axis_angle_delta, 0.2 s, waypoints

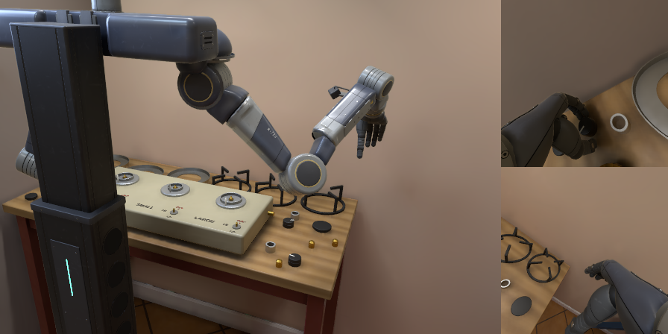R 421 -544 274, 0 0 -100, 100 0 0, 96, tips 15 -12 123, 21 106 124, 4 106 125, -13 107 122, -28 104 102. L 359 508 17, 0 0 -100, 17 -99 0, 44, tips 15 -17 125, 23 -76 125, 6 -76 125, -10 -40 66, -22 -39 60. Base. Camera -706 -613 637, 87 32 -37, 36 -93 3

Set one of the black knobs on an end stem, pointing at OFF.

right position: 0.0 0.0 -0.1; rotation: -0.42 -0.91 0.02 0.1
left position: 0.0 0.1 0.1; rotation: -0.22 0.98 -0.01 0.4; gripper: 3.1; thumb: 0.0 -0.6 -0.1; index: 0.0 0.7 0.0; middle: 0.0 0.7 0.0; ring: 0.0 0.0 0.0; little: 0.0 0.0 0.0
base: 0.0 0.0 0.0
